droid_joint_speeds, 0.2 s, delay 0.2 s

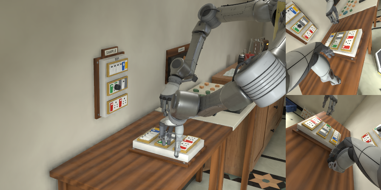R joints 74 50 -122 99 -6 -2 80, 541 -115 85, -1 0 -100, 33 94 -1, 16, tips 16 32 134, 26 65 136, 7 63 135, -11 47 60. L joints 27 74 -71 124 39 -28 18, 460 268 99, 0 0 -100, -58 82 0, 85, tips 10 -1 134, 26 -102 136, 7 -102 136, -11 -44 71. Torso joints 871. Camera 269 1413 647, 25 -92 -29, -96 -26 2

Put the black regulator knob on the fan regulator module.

[0.03, -0.57, 0.13, 0.13, 0.45, -0.96, 0.36, 0.99, 0.000, 0.000, 0.000, 0.000, 0.000, 0.000, 0.000, 0.000, 0.000, 0.000, 0.000, 0.000, 0.07, 0.04, -0.08, -0.04, 0.16, 0.10, -0.17, 0.18, 0.000, 0.000, 0.000, 0.000, 0.000, 0.000, 0.000, 0.000, 0.000, 0.000, 0.000, 0.000, 0.000]
